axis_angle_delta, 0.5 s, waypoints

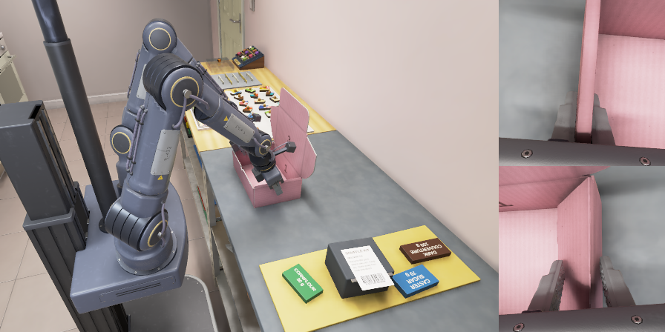R 470 -52 60, 38 18 -91, 7 -98 -17, 36. L 470 177 23, 43 0 -90, 0 -100 0, 9. Base. Camera 135 -818 708, 25 79 -56, 95 -31 0

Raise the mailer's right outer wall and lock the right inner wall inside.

right position: 0.2 -0.9 -3.0; rotation: -0.87 -0.27 -0.42 11.0; gripper: 2.7
left position: 0.0 0.2 -1.3; rotation: -0.12 -0.94 -0.33 1.4; gripper: 0.7
base: 0.0 0.0 0.0
